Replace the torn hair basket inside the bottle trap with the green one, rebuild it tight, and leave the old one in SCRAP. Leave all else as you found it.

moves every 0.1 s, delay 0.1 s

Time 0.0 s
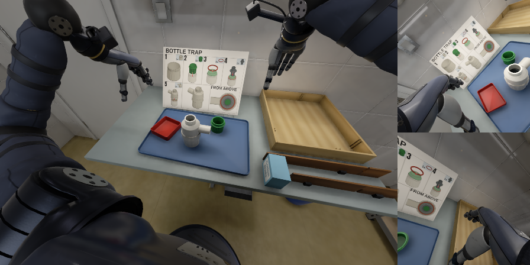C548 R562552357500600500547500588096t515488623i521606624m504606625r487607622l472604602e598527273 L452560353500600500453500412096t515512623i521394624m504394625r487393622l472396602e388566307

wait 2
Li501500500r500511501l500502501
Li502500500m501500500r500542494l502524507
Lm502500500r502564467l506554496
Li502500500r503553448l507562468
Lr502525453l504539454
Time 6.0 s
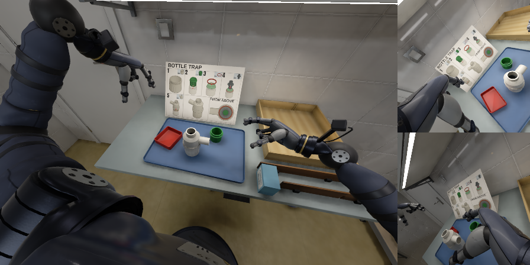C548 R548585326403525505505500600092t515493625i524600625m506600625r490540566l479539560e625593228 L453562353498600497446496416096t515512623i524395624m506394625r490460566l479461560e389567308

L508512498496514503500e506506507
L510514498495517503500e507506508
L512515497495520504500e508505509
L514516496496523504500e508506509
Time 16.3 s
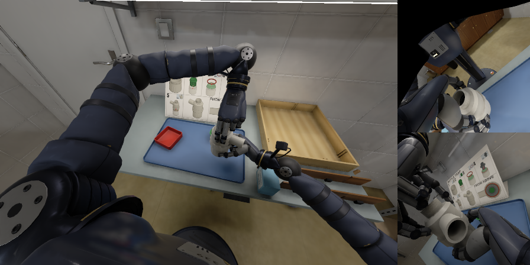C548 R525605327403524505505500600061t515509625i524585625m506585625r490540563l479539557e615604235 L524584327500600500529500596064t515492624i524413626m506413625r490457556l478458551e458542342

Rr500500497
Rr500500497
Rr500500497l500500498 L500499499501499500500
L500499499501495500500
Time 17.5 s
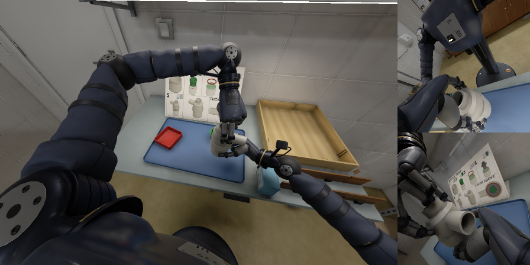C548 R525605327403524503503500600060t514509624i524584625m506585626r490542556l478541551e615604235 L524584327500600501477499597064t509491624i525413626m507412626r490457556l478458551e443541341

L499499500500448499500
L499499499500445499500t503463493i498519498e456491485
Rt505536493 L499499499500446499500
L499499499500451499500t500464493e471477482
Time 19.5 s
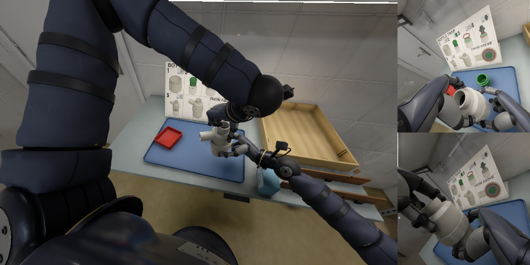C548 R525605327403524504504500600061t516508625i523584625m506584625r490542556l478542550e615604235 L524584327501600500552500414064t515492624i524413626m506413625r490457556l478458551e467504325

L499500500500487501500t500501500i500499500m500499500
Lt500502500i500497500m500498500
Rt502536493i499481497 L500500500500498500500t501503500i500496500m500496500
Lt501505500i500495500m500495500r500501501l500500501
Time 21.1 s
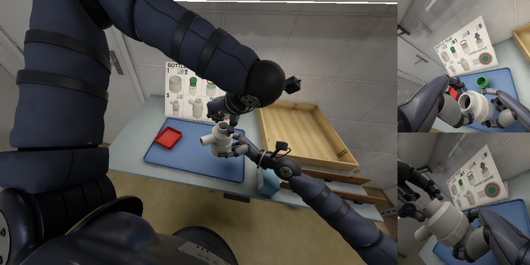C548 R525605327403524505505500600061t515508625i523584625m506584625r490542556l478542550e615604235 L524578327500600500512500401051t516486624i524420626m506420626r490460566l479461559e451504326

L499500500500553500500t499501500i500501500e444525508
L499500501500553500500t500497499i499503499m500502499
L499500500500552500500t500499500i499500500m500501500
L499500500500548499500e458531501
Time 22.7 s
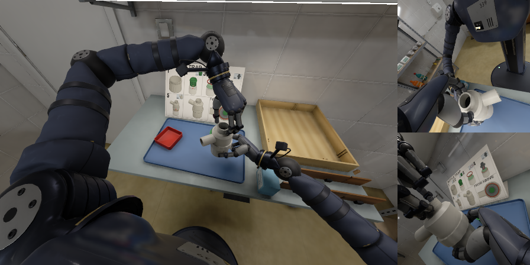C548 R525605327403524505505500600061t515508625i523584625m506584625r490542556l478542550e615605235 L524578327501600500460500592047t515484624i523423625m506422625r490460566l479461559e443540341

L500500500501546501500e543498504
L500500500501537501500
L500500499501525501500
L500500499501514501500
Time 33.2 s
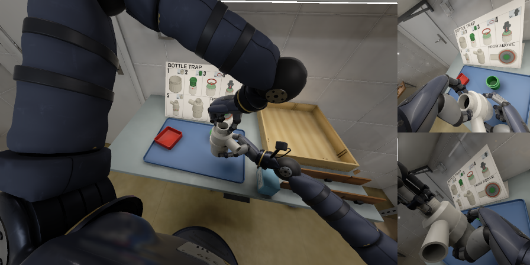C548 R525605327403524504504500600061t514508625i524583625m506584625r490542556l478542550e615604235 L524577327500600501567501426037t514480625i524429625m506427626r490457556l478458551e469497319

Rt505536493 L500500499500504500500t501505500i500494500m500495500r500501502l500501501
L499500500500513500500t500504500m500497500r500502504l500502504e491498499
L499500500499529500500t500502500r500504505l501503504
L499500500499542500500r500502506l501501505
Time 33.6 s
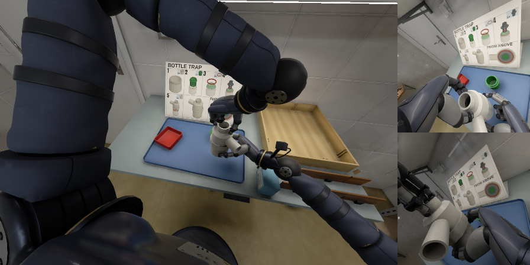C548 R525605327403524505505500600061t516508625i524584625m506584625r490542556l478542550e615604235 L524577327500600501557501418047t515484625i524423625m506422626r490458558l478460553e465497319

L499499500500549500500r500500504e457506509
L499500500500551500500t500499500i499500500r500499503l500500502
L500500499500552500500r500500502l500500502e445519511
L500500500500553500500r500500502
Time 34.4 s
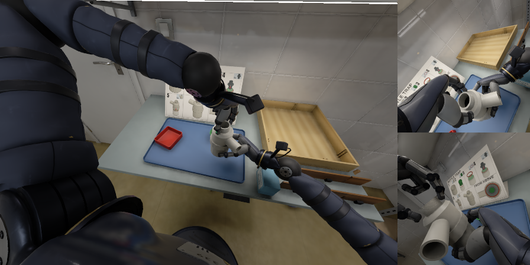C548 R525605327403524505505500600061t516508625i524584625m506584625r490542556l478542550e616604235 L524577327499600500423499436046t515484625i523423625m506422626r490459566l478461559e425516327

L501500501499543499500
Rt502535493 L501500501500541500500
L500500500500541500500
L500500500499543500500
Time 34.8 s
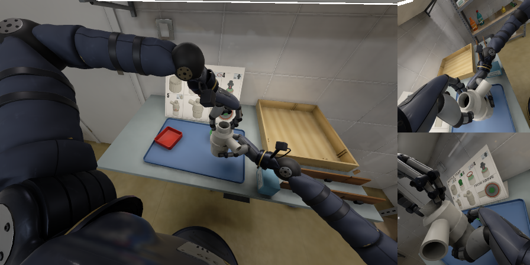C548 R525605327403524505505500600061t516508625i524584625m506584625r490542556l478542550e615605235 L524578327499600501400499493046t515484625i523423625m506422626r490459566l478461559e420527330

L500500500499544500500
L501500500499548500500
L501500500500551500500
L501500500500553500500e540511516
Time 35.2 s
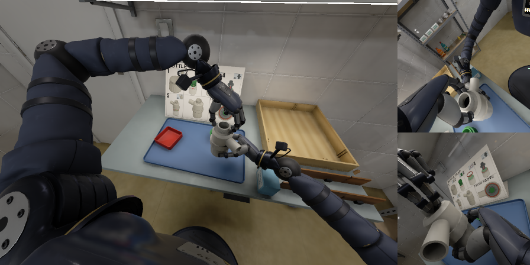C548 R525605327403524505505500600061t515508625i524584625m506584625r490542556l478542550e615605235 L524577327499600500418499557046t515484625i523423625m506422626r490459566l478461559e430535337

L500500500500553501500
L501500499500554501500e550504511
L501501499500552501500
L500500500500545501500e541498503
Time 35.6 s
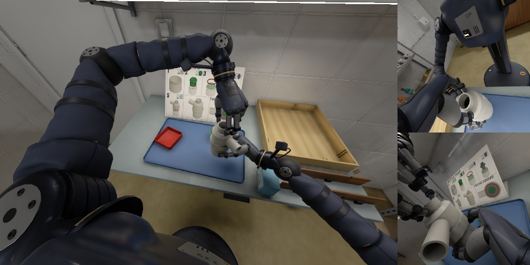C548 R525605327403524505505500600061t515508625i524584625m506584625r490542556l478542550e615604235 L524577327500600500481500598046t515484625i523423625m506422626r490459566l478461559e449538341

L500500500501536501500
L500499500501524501500
L500500499501513501500
hold
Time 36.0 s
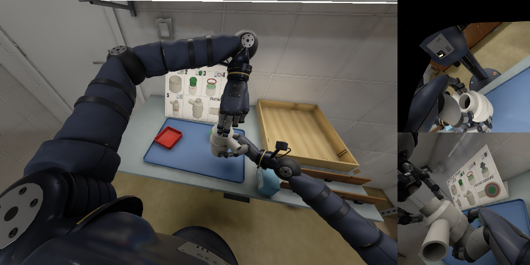C548 R525605327403524505505500600061t515508625i524584625m506584625r490542556l478542550e615604235 L524577327499600500527500596046t515484625i523423625m506422626r490459566l478461559e458537342

hold
L499500500500500500500
hold
L500500500t500496500i500504500m500505500
Lt500495500i500505500m500506500
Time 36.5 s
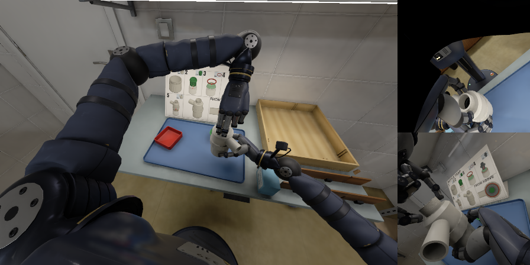C548 R525605327403524505505500600061t515508625i524584625m506584625r490542556l478542550e615604235 L524577327499600501529500596045t515483625i523423625m506423626r490459566l478461559e458537342

L500499500499500500500t500495500m500506500
L500499500499499500500t500495500i500505500m500506500
Lt499500500i500502500m500502499
L500500500500498500500t501487497i500506499m500507497r500500499l501500499
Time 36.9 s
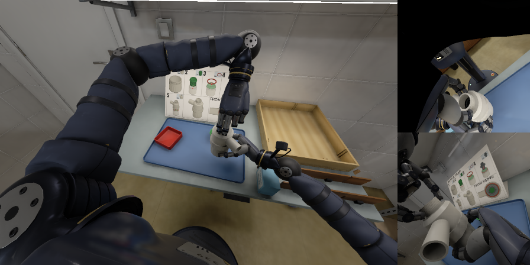C548 R525605327403524505505500600061t515508625i524584625m506584625r490542556l478542550e615604235 L524577327499600500528501596037t515480625i523429625m506428626r490459566l478461559e458538342

L500500500500496500500t502473492i499511497m500513495r500500497l501500497
L500500500500486500500t503468489i499513496m500515494
L499499500501473500500t503471491r500500497e476497499
L499499500501459500500i498513497m499516495r500500497l501499498
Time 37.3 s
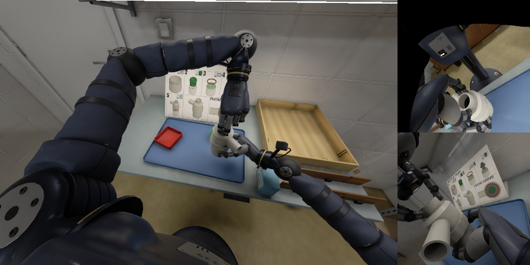C548 R525605327403524504505500600061t515508625i524584625m506584625r490542556l478542550e615604235 L524577327499600500508500600034t513477624i525430625m507428625r490459563l479461556e453537342

L499499500500450499500t505474492l501499498e453495494
L499499500500445499500t506476493i498511497m499515495r500500497l500499498
L499499499500444499500t506478494i498510498m500514496r500500497l500500498
L499499499501444500500t505480495m500513496l500500498e453490484
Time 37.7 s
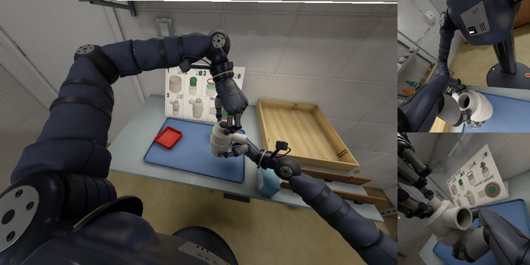C548 R525605327403524504504500600061t515508625i524584625m506584625r490542556l478542550e615604235 L524577327499600500437499577034t514477624i524430625m506428625r490459559l479460554e434536338

L499499500501444500500t505481495i498509498m500512496r500499497l500500498
L500499499501448499500l500499498e469480481
Rt503534494i498482497m500484496 L500499499500454499500t504482496i498509498m499511497e479474481
L500499499500457499500r499499499l500499499
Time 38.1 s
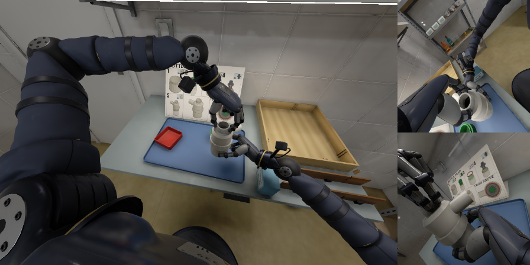C548 R525605327403524504504500600061t515508625i524584625m506584625r490542556l478542550e615604235 L524577327499600500401499514034t516478624i524429625m506428625r490459557l479459551e421528331

L501499500501458500500t503481496
L501499499501458500500
L500499499501457500500
L500500500500456500500
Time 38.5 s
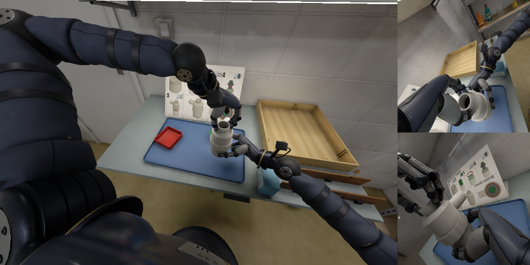C548 R525605327403524504504500600061t515508625i523583625m506584625r490542556l478542550e615604235 L524577327499600500411500454034t515478624i523429625m505429626r490458556l478458551e423517326

L501500500500453500500
L501500499500449500500
L501499499501446500500e556464491
L501499500501444501500
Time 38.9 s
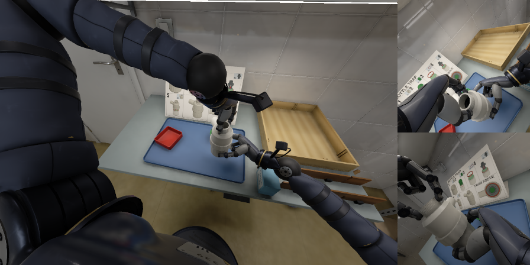C548 R525605327403524504504500600061t515508625i523583625m506584625r490542556l478542550e615604235 L524577327500600500463500407034t515478624i523429625m505429626r490458556l478458551e440504324

L501499500500443501500e562474485
L501498499500443501500t503482496i499508499r500499499
L500497499500446501500m501510497
L500497499500454501500i499508498
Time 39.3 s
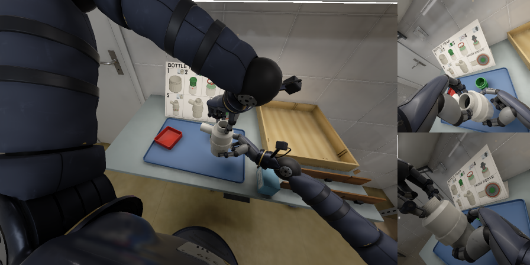C548 R525605327403524504505500600061t515508625i523583625m506584625r490542556l478542550e615604235 L524576327500600501542501409034t517478625i523429626m506429626r490457556l478458551e462496319

L500499499500465501500t501483496m501509497e527498494
L500499499500478500500t501484496
L500499499500488500500i499507498
Lt500482496i499508498
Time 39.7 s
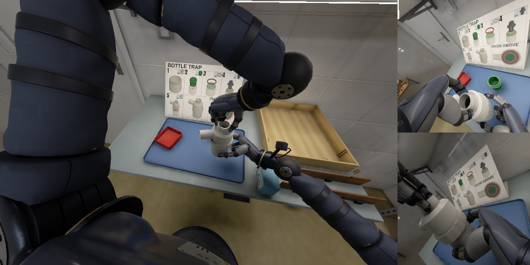C548 R525605327403524505505500600061t515508625i523583625m506584625r490542556l478542550e615604235 L524576327499600501572501431035t517479624i524430625m507429626r490457556l478458551e470496317

L500500500499498500500t500480495m499510497
Lt500478494i499509498m499511496
L500500500500500500500
L499499500
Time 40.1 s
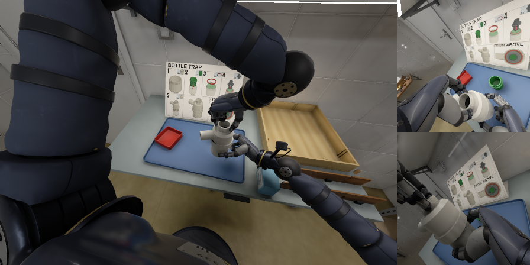C548 R525605327403524505505500600061t515508625i523583625m506584625r490542556l478542550e615604235 L524576327499600500573501432034t516478624i524430625m506429626r490457556l478458551e471496317

L499497500i499510498
L500492500
L500486499
L500478499
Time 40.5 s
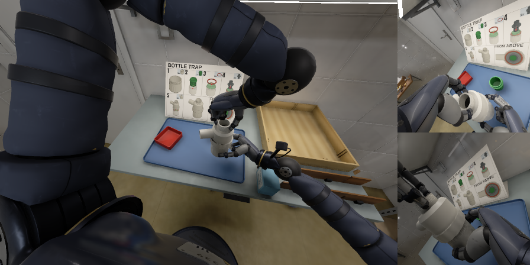C548 R525605327403524505505500600061t515508625i523583625m506584625r490542556l478542550e615604235 L524573327499600500573501432034t516478624i524430625m506429626r490457556l478458551e470495316

L500468499
L499463499500501500500t501480495i498509498
L498463500500503500500
L496468500500508500500e485490490
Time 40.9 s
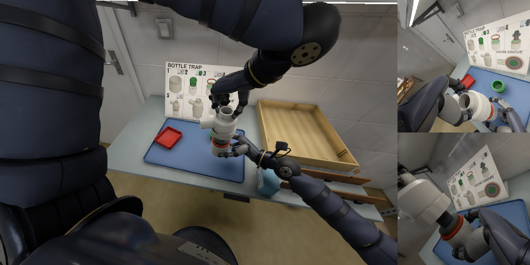C548 R525605327403524505505500600061t515508625i523583625m506584625r490542556l478542550e615604235 L524559327500600500572501430034t516478624i523429625m506429626r490457556l478458551e465491313

L490477500500519501500
Rt501534494i499483498m500484497 L484486500500529501500
L479494501500538500500
L477499501500542500500
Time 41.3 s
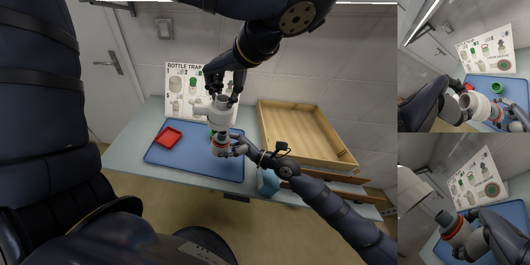C548 R525605327403524505505500600061t515508625i523583625m506584625r490542556l478542550e615604235 L518552327499600500539501408034t516478624i523429625m506429626r490457556l478458551e449491314

L477502501500542500500e440522509
L479506500500541500500e440529508
L479516500500542501500t500480495m501511497e440540510
L479527500500542501500e442551510
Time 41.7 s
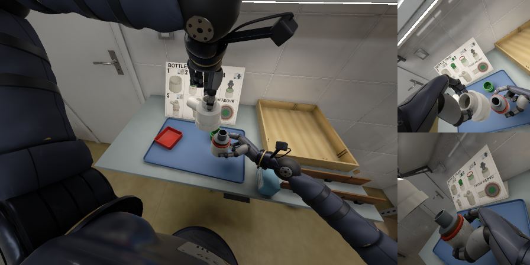C548 R525605327403524505505500600061t514508624i523583625m506584625r490542556l478542550e615604235 L509555327499600501479501402034t516478624i523429625m506429626r490457556l478458551e424504318

L479536501500539500500e446557506
L480543501500537500500e450559500
L480548501500538501500e453561493
Rt504534494 L480551500500539501500
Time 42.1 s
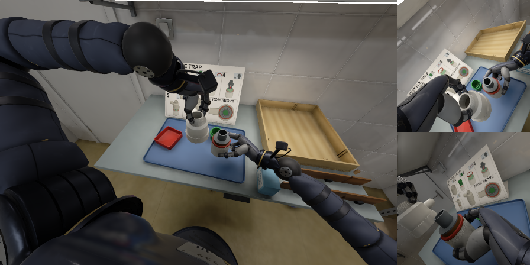C548 R525605327403524505505500600061t514508624i523583625m506584625r490542556l478542550e616604235 L500573328499600502429500429034t516478624i523429625m507428626r490457556l478458551e402528318

L479552500499540500500
L480551501499538500500
L484548501500531500500t500481495m499511496
L489544500501523500500
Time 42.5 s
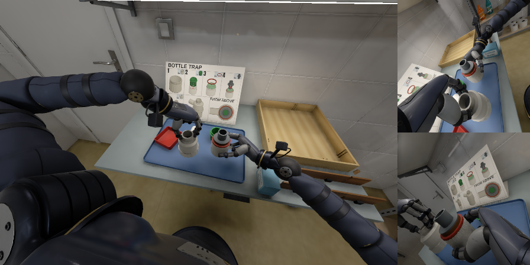C548 R525605327403524505505500600061t515508625i523583625m506584625r490542556l478542550e616604235 L492595328499600501403499475034t516478624i523429625m507428626r490457556l478458551e390548311

L494541500501514500500
L497537500500506501500
L498529500
L500519500
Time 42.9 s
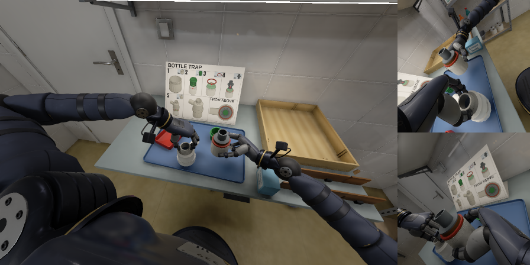C548 R525605327403524505505500600061t515508625i523583625m506584625r490542556l478542550e615604235 L490610328498600501401499488034t515478624i523430625m506429626r490457556l478458551e390552310

L500510500
L500505500t500487497i499506499m500507498
Lt500497500i500501500m500502500
Lt500501500i500499500m500499500
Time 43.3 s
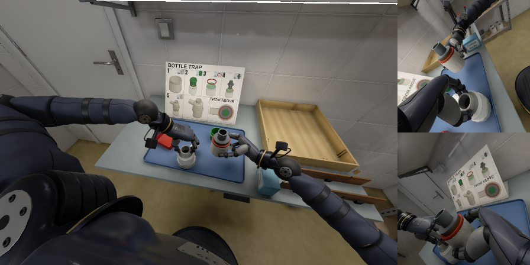C548 R525605327403524505505500600061t515508625i523583625m506584625r490542556l478542550e616604235 L490613328499600501401499488035t515479624i523430625m506429626r490457556l478458551e390552311

Lt500502500i500497500m500497500
Lt500502500i500496500m500496500
Lt500504500i500494500m500494500r500500501l500500501
Lt500505500i500494500m500494500r500501504l500501504
